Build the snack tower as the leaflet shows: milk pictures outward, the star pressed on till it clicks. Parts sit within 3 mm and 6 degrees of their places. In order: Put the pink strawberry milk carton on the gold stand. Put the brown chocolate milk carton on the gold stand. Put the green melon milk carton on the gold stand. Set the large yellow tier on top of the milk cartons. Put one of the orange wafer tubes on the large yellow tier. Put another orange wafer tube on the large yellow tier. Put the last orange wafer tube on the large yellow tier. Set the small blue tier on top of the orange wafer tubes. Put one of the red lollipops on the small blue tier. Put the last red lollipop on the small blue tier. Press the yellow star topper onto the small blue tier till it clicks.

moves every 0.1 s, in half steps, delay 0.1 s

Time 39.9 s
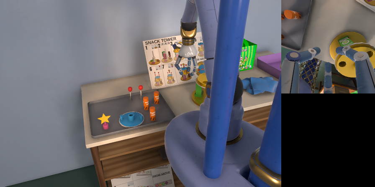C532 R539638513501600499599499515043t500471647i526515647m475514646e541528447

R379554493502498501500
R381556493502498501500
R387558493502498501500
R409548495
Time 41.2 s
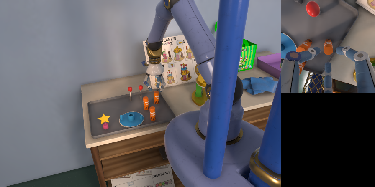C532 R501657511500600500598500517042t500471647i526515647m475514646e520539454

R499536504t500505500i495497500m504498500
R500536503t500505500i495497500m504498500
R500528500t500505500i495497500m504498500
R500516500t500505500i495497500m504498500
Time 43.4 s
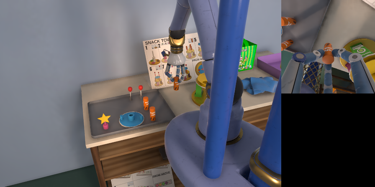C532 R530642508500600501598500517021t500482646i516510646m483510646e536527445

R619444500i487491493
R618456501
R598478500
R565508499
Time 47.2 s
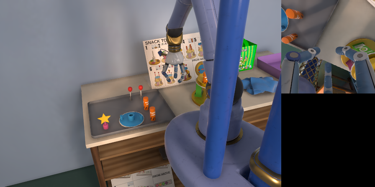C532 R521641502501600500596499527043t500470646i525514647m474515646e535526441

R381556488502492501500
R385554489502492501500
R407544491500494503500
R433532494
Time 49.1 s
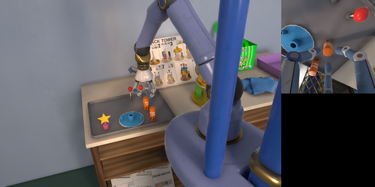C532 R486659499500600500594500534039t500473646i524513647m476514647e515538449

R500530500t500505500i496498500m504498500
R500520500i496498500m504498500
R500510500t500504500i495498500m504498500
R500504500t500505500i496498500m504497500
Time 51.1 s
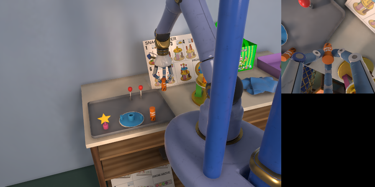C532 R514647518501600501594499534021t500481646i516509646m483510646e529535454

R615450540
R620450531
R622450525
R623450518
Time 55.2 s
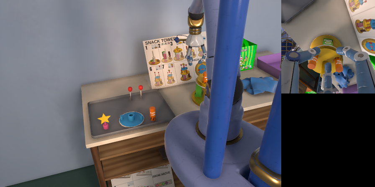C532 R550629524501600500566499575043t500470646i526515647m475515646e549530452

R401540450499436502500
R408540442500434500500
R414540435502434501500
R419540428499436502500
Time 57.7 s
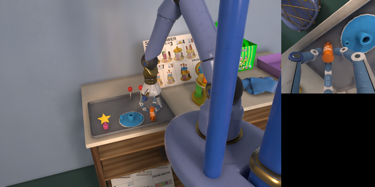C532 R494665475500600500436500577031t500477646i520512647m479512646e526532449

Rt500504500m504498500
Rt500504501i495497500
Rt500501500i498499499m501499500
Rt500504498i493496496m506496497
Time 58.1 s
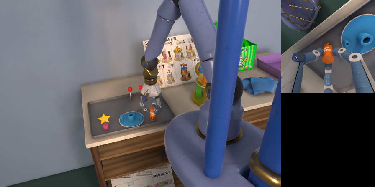C532 R493665475500600500436500577024t500480647i517510648m482511647e525532449

Rt500508495i488493493m511493494
Rt500511495i486491492m514492493
R503496500i487492493
R508486499m512493494
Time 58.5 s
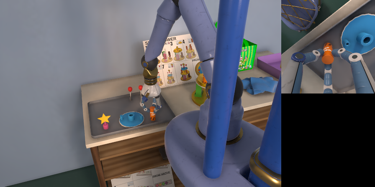C532 R494666475500600500436500577022t500481646i516509646m483509646e525532449

R522472502t500508496i489493494m510495495
R552458506t500507497i491494496m508496496
R585450510
R608448514m509495496
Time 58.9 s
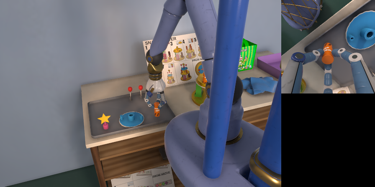C532 R501659476500600501436499577022t500481646i516509646m483510646e531529446

R617448516t500509496i489493494m510494495
R618450517t500510496i488492494m511493495
R617450518i487492493m512493494
R617450524
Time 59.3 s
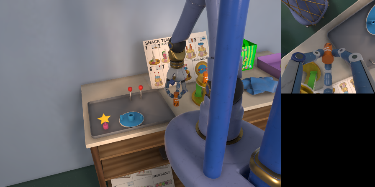C532 R526648479499600501436499577022t500481646i516509646m483510646e546521435

R616450528
R616450535
R614450544
R609450553
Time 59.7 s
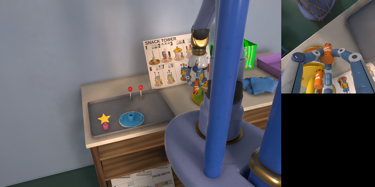C532 R551637486499600501436499577022t500481646i516509646m483510646e553518427

R607452559
R603454567e540514530
R602462571e544520541
R593482569
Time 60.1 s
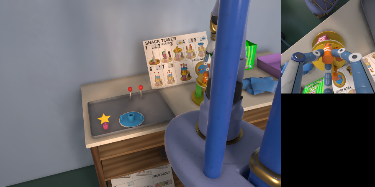C532 R573627499500600500436500577022t500481646i516509646m483510646e560520430

R581506562
R554528542
R529540521
R509530508
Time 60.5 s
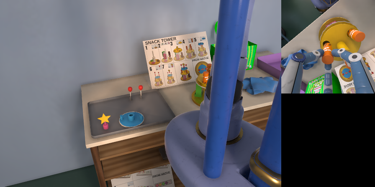C532 R588629510500600499436500577022t500481646i516509646m483510646e569526441

hold
Rt500509496i490493495m510494495
Rt500507497i492494496m508495496
R500500500
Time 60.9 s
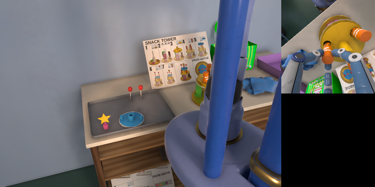C532 R589632510500600500436500577022t500481646i516509646m483510646e570527443

R501506498
R503512497
R503516497
R501518498
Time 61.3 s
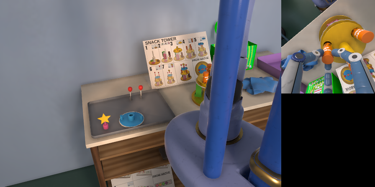C532 R589634510500600500436500577022t500480646i516509646m483510646e570527443

R500522500
R500522500
R500514500
hold
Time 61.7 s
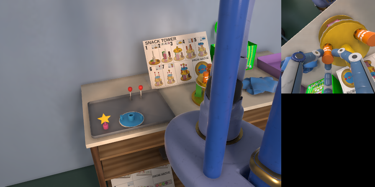C532 R589638510500600500436500577022t500480646i516509646m483510646e571529445

hold
R500500500t500506497i494496497m506496497
Rt500502499i498499499m502499499
Rt500499500i501500500m499500500
R501500498t500499500i501501500m499501500
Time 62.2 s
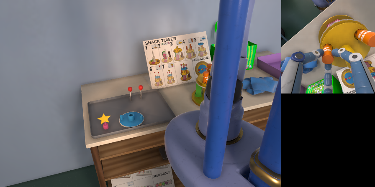C532 R589638510500600500436500577023t500480646i517509647m483510646e571529446

Rt500498500i501501500m499501500
R500494500t500498500i502501500m498501500
R500470500t500494500i506503500m495503500
R497440500t500490500i510506500m491505500
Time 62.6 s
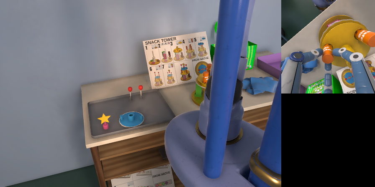C532 R589637510500600500436500577028t500477646i518510647m481511646e571529445

R484412494
R466398488
R435418478
R407452468499498502500
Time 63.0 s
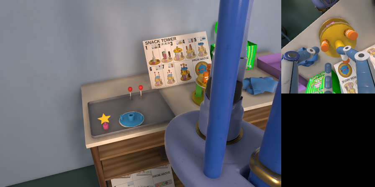C532 R584619508501600501436500577047t500468646i527516647m473516646e566523437

R388494460
R381524456499498502500
R381542456499496502500
R382550458
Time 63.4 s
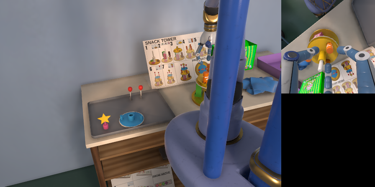C532 R561619499500600501435500576048t500468646i528516647m473516646e557519427

R382556460499496502500
R383556463
R383556466500496500500
R383558469
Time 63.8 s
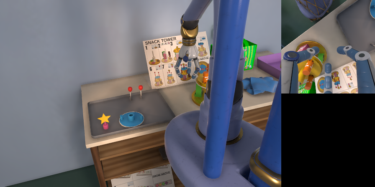C532 R536631491501600501433500574048t500468646i528516647m472516646e552518427

R382560470500496503500
R384560472e467524556
R382560473500498503500
R383562476499496502500
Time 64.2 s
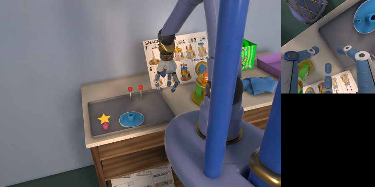C532 R510644484501600500431500573048t500468646i528516647m472516646e545522437

R381562478
R383562479502498501500
R386562479502498501500
R387560480
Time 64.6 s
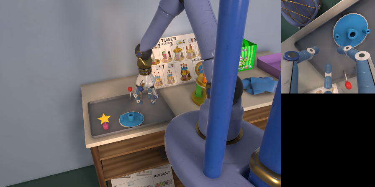C532 R485657479501600500430501571048t500468646i528516647m472516646e530531448

R407550484
R435536488
R467518496
hold
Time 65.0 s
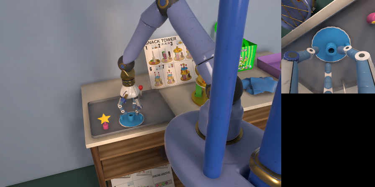C532 R468667476501600500429501571048t500468646i528516647m472516646e514540452

hold
hold
R497516503502498501500t500502500i497499500m502499500
R495532503t500504500i495497500m504498500
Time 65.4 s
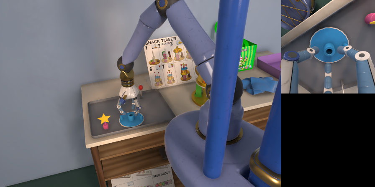C532 R467667476500600500429500571048t500468646i528516647m472516646e513541453

R495534503t500504500
R499528502t500504500i495497500m503498500
R502518501t500504500i495497500m503498500
R500510500t500504500i495497500m503498500
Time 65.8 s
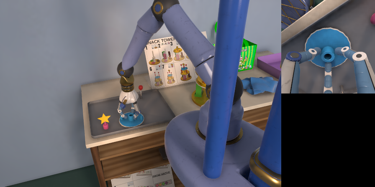C532 R467674477500600501429499570038t500473646i522513647m476514646e510545455

R500504500t500504501i495497500m503498501
Rt500504501i495497500m504498501
Rt500505500i499500500m504498500
Rt500500499m505497499
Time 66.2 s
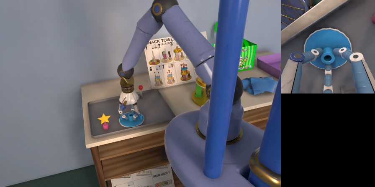C532 R466675477500600501429499570029t500477647i519511647m480512647e509546455

Rt500503499i497498499m502498499
Rt500508497i490493495m508495496
Rt500512496i485491493m512493494
R503498500
R506486502
R516470506
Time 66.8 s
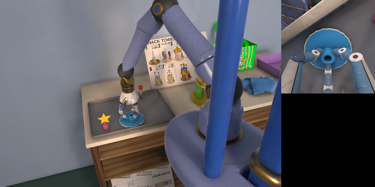C532 R467675477500600501429499570026t500479647i517510647m482511647e510546455

R547450515499498502500
R579434526
R600428533500496500500i486491493m513493494
R606428535500494500500t500512495i485490492m515492493
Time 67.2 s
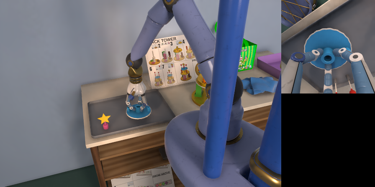C532 R479663481499600501428499569026t500479647i517510647m482511647e520538453

R612428537498492499500t500514494i483489491m516491492
R613428539498494499500i482489490m517491491
R613430539500494497500
R612430537500494497500
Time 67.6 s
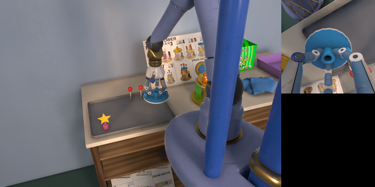C532 R502648489499600501425498566025t500479647i518510647m482511646e539528447

R612430540498494499500
R612430540498492499500
R612430540498492499500
R611430542500494500500e536490472
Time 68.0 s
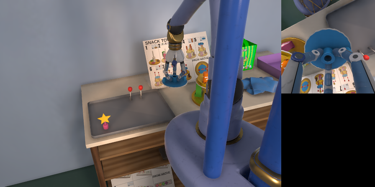C532 R526633497499600501421499562025t500479647i518510647m482511646e550522437

R612430543501494498500m516490492e534496481
R612432543500494497500
R612434543498494499500
R614440544500494500500
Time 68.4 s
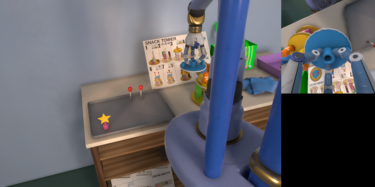C532 R550618506499600501419499558025t500479647i518510647m482511646e557520432

R614458544501494498500
R605480539
R572510528
R540530515
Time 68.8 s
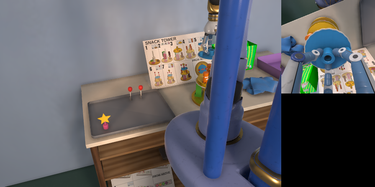C532 R573611515499600501417499556025t500479647i518510647m482511646e564523436

R515524507
R504510501
hold
hold
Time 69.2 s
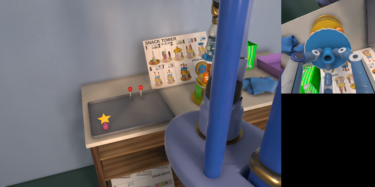C532 R576615516499600501417499556025t500479647i518510647m482511646e567525440

R501504498498502499500
R503510497497504497500
R501516498i481491491m516490492
R498520499
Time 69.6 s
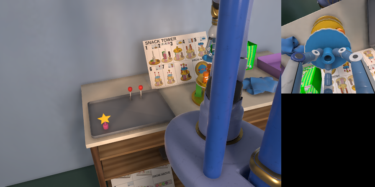C532 R576617516500600500418500557025t500479647i518510647m482511646e567525440

R498526499
R500530500
R500534500
R500534500
